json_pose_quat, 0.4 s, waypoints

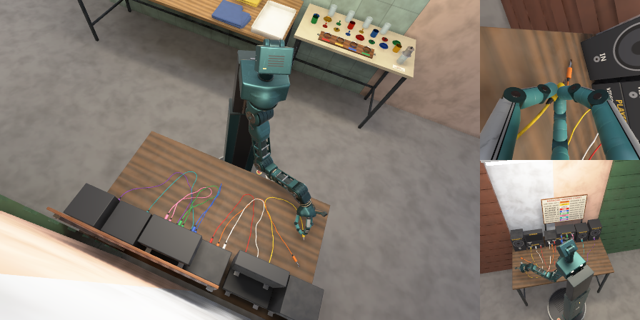R 556 264 79, 83 -7 -56, 20 -88 42, 4, tips 0 -13 152, 4 2 148, -12 7 152. Base. Camera 807 -231 1374, -46 12 -88, 6 99 11
{"arm": {"position": [0.556, 0.264, 0.079], "rotation": [0.143, 0.861, 0.193, 0.448], "gripper": 0.004, "thumb": [0.000, -0.013, 0.152], "index": [0.004, 0.002, 0.148], "middle": [-0.012, 0.007, 0.152]}, "base": [0.000, 0.000, 0.000]}

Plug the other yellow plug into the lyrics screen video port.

{"arm": {"position": [0.588, 0.235, 0.105], "rotation": [0.099, 0.838, 0.275, 0.460], "gripper": 0.000, "thumb": [0.000, -0.008, 0.149], "index": [0.003, 0.002, 0.148], "middle": [-0.005, 0.002, 0.148]}}
